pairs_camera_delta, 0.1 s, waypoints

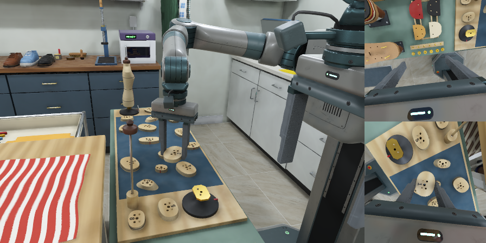R -26 97 777, -3 92 40, -95 -15 28, 57. L 191 84 352, -3 92 40, -27 -39 88, 128. Base. Camera 509, 3 -92 -40

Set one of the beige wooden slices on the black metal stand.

R: position x=+40 y=+31 z=-40 rotation rx=+0.9 ry=-25.2 rz=-11.2 grip=-5 | L: position x=+0 y=+0 z=+0 rotation rx=-0.1 ry=+0.0 rz=+0.1 | base forward=+0 left=+0 turn_left=+0.0
